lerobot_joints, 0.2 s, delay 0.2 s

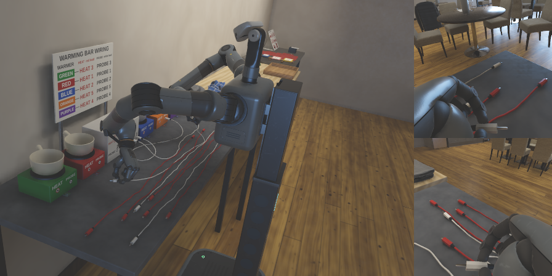R joints 91 75 -114 113 -91 93 43, 375 -335 97, 26 -40 -88, -94 -33 -13, 0, tips 15 34 108, 25 54 109, 6 45 63, -14 43 56. L joints 88 72 -116 101 -91 93 35, 408 370 75, 21 43 -88, 95 -32 7, 0, tips 15 -35 107, 25 -54 109, 6 -45 64, -14 -43 57. Torso joints 699. Base. Camera -207 1378 827, 25 -88 -41, -93 -33 13
{"right_j1.pos": 91.2, "right_j2.pos": 75.4, "right_j3.pos": -114.3, "right_j4.pos": 112.7, "right_j5.pos": -90.6, "right_j6.pos": 93.3, "right_j7.pos": 43.2, "right_grip.pos": 0, "right_thumb_x.pos": 15.3, "right_thumb_y.pos": 34.4, "right_thumb_z.pos": 107.6, "right_index_x.pos": 24.6, "right_index_y.pos": 54.3, "right_index_z.pos": 109.2, "right_middle_x.pos": 5.6, "right_middle_y.pos": 44.8, "right_middle_z.pos": 62.9, "right_ring_x.pos": -13.5, "right_ring_y.pos": 42.6, "right_ring_z.pos": 56.1, "left_j1.pos": 88.4, "left_j2.pos": 72.1, "left_j3.pos": -115.5, "left_j4.pos": 101.0, "left_j5.pos": -90.8, "left_j6.pos": 93.1, "left_j7.pos": 34.9, "left_grip.pos": 0, "left_thumb_x.pos": 15.3, "left_thumb_y.pos": -34.6, "left_thumb_z.pos": 107.0, "left_index_x.pos": 24.6, "left_index_y.pos": -54.5, "left_index_z.pos": 108.9, "left_middle_x.pos": 5.6, "left_middle_y.pos": -44.5, "left_middle_z.pos": 64.0, "left_ring_x.pos": -13.5, "left_ring_y.pos": -42.8, "left_ring_z.pos": 56.7, "t1.pos": 699.3, "forward.pos": 0.0, "left.pos": 0.0, "turn_left.pos": 0.0}

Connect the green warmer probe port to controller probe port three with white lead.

{"right_j1.pos": 91.1, "right_j2.pos": 59.4, "right_j3.pos": -109.7, "right_j4.pos": 111.3, "right_j5.pos": -90.4, "right_j6.pos": 93.8, "right_j7.pos": 44.4, "right_grip.pos": 0, "right_thumb_x.pos": 19.4, "right_thumb_y.pos": 46.5, "right_thumb_z.pos": 101.7, "right_index_x.pos": 23.6, "right_index_y.pos": 42.3, "right_index_z.pos": 101.3, "right_middle_x.pos": 5.6, "right_middle_y.pos": 44.8, "right_middle_z.pos": 62.7, "right_ring_x.pos": -13.5, "right_ring_y.pos": 42.7, "right_ring_z.pos": 56.0, "left_j1.pos": 89.2, "left_j2.pos": 72.8, "left_j3.pos": -116.5, "left_j4.pos": 101.5, "left_j5.pos": -98.1, "left_j6.pos": 90.2, "left_j7.pos": 24.8, "left_grip.pos": 0, "left_thumb_x.pos": 18.5, "left_thumb_y.pos": -46.0, "left_thumb_z.pos": 101.5, "left_index_x.pos": 23.6, "left_index_y.pos": -43.8, "left_index_z.pos": 101.9, "left_middle_x.pos": 5.6, "left_middle_y.pos": -44.6, "left_middle_z.pos": 64.7, "left_ring_x.pos": -13.4, "left_ring_y.pos": -42.8, "left_ring_z.pos": 56.6, "t1.pos": 699.8, "forward.pos": 0.0, "left.pos": 0.0, "turn_left.pos": 0.0}
